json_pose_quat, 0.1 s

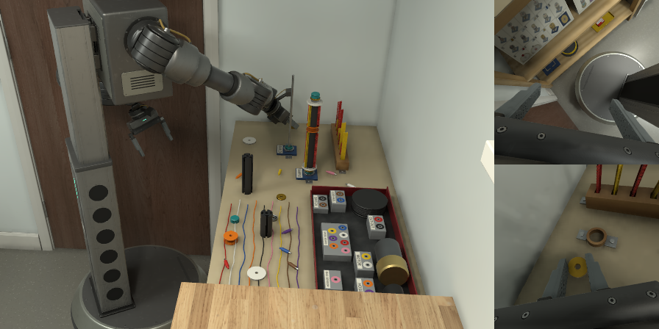R 673 46 816, 72 3 -70, 4 -100 0, 29. L 134 105 807, 30 -34 -89, -95 -18 -25, 110. Base. Camera -273 -1612 1814, 35 77 -53, 91 -41 1
{"right": {"position": [0.673, 0.046, 0.816], "rotation": [0.009, -0.921, -0.019, -0.390], "gripper": 0.029}, "left": {"position": [0.134, 0.105, 0.807], "rotation": [0.032, 0.732, -0.639, 0.233], "gripper": 0.110}, "base": [0.000, 0.000, 0.000]}

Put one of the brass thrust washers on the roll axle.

{"right": {"gripper": 0.023}}
